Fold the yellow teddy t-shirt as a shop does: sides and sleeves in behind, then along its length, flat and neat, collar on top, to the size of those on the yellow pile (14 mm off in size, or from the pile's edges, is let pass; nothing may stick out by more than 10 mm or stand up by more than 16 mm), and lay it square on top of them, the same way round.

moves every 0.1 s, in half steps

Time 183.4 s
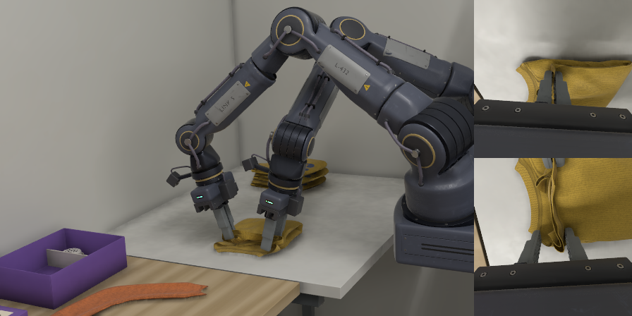C513 R509639643477597512547500588037e558540692 L489638658528596497547489588003e529529643

R500498493500500500507
R499498495
R499498495
R499498497496500502500
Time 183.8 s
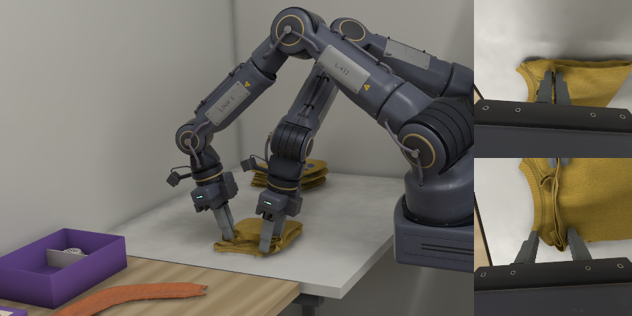C513 R508638642477597512547500588044e557540691 L489638658528596497547489588003e529529643

R500494500491500504500
R498492503490500506500
R498492503489500507500
R498492503490500506500
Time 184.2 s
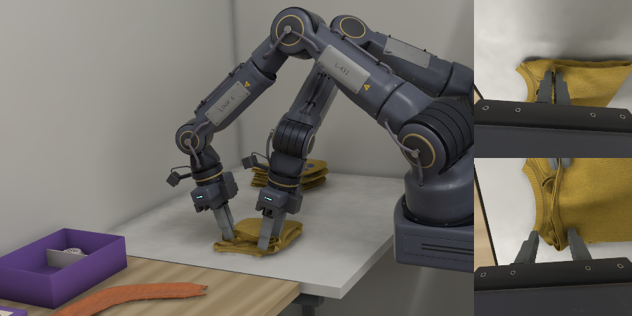C513 R508637642474596506547508588044e558539694 L489638658528596497547489588003e529529643

R498492503491500504500
R500494500494500503500
hold
hold
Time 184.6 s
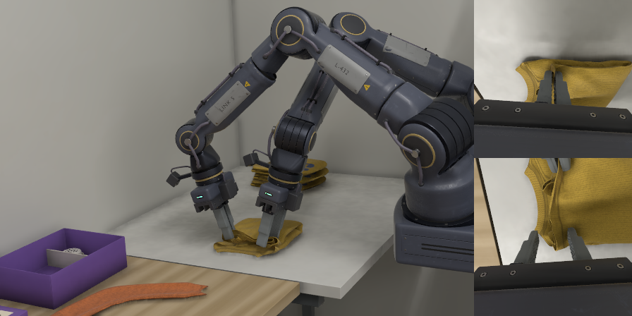C513 R507637642472596501547513587044e559538697 L489638658528596497547489588003e529529643

hold
R502500501500500500494
hold
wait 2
R502498501500500500493
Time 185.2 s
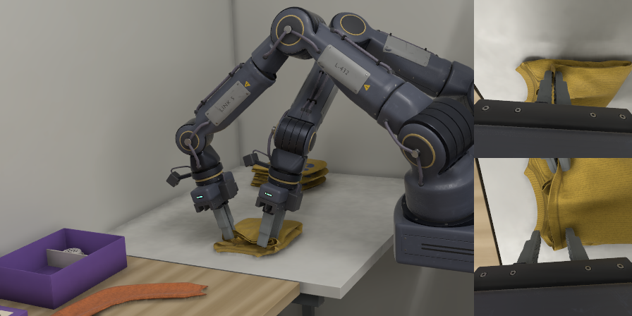C513 R507637642472596501547513587038e559538697 L489638658528596497547489588003e529529643

R502498504
R505500507500500500494
hold
R506500506500500500492
